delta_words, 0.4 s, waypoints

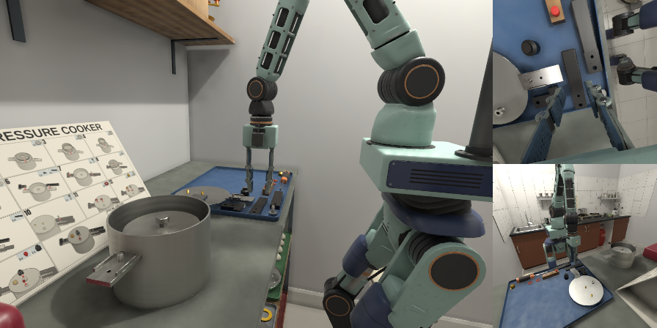R 43 243 746, 0 100 0, 97 0 -23, 39. Base. Camera 1124, 0 23 97, 100 -2 0

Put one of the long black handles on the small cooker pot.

R right 2 down 9 away 5 cw 1
